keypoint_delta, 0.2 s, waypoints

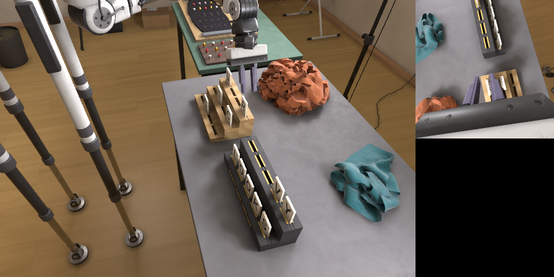R 121 515 705, 11 89 -44, -97 0 -24, 22. Base. Camera 710, 0 72 69, 100 0 0

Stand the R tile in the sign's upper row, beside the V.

R497521520499501501499501501 B500500500
